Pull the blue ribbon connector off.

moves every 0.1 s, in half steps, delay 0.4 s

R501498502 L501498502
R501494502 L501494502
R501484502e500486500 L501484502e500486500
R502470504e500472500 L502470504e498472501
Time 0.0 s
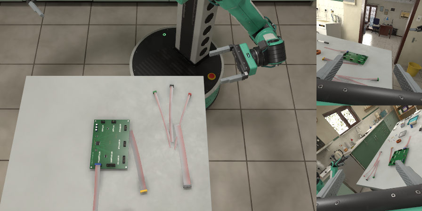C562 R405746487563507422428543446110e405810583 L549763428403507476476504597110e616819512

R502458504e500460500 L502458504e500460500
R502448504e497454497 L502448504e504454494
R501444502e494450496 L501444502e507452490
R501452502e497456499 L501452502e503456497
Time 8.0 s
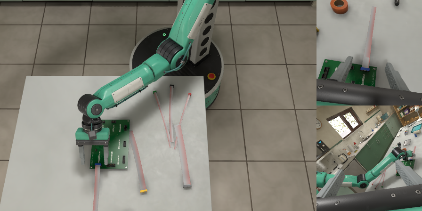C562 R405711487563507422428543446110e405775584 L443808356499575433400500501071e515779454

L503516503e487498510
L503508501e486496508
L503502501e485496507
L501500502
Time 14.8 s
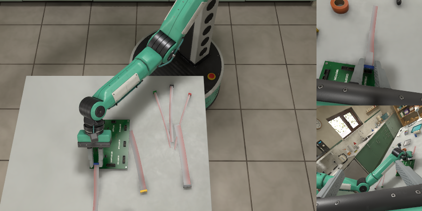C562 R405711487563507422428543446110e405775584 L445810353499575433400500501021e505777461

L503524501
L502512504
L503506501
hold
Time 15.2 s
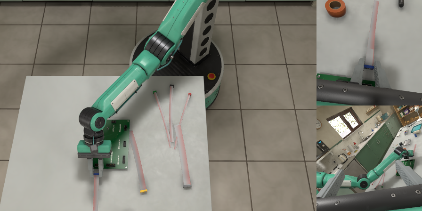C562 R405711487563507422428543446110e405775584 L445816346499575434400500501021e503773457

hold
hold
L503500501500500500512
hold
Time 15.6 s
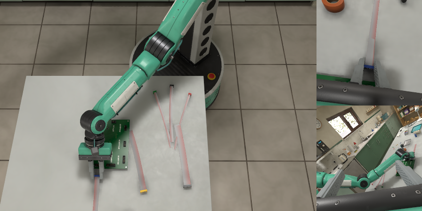C562 R405711487563507422428543446110e405775584 L445819346499575433400500501021e503773457

hold
hold
L501488502
L501476502
L502450505500500500540
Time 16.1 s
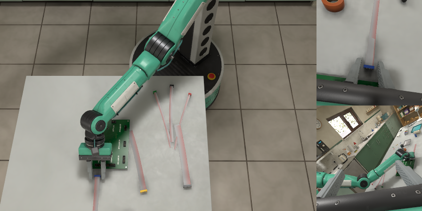C562 R405711487563507422428543446110e405775584 L445820346499575433400500501033e503773457

L503420512500500500540
L502404525500500500540
L501402541500500500540e489508525
L502420545500500500533e493510523
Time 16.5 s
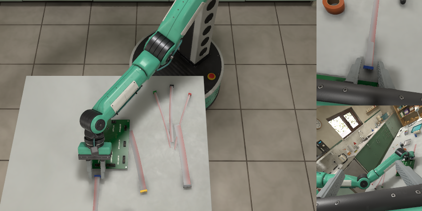C562 R405711487563507422428543446110e405775584 L445815346499575433400500501037e503773458

L503440536
L503468521
L500486511
hold
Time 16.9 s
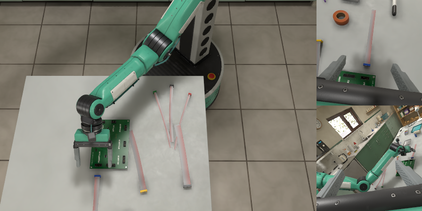C562 R405711487563507422428543446110e405775584 L445796354499575433400500502110e501776463

hold
hold
hold
hold
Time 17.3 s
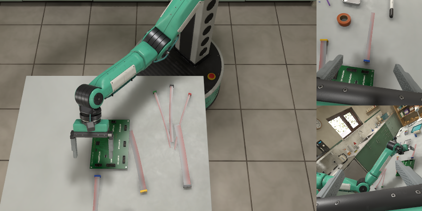C562 R405711487563507422428543446110e405775584 L445792357499575434400500502110e500776465

hold
hold
hold
hold
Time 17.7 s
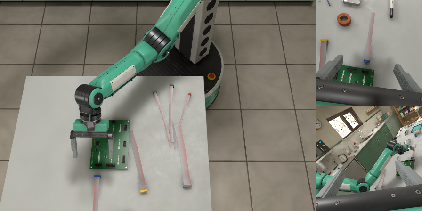C562 R405711487563507422428543446110e405775584 L445792357499575433400500502110e500776465

hold
hold
hold
hold
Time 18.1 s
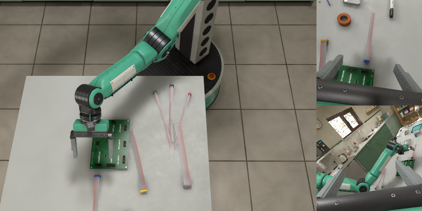C562 R405711487563507422428543446110e405775584 L445792357499575433400500502110e500776465

done
